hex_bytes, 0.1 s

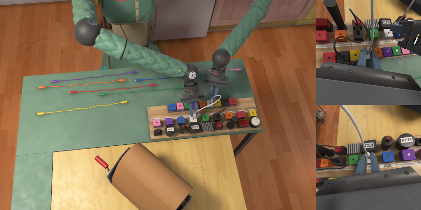R 213 1363 623, 16 72 -68, -98 1 -22, 13. L 312 1364 713, -13 71 -69, -98 0 19, 13. Base. Camera 1451, 2 90 44, 100 -2 0

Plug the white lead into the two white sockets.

7EA7F68217F18137F1FFF7E580081B800800800FFF800800800
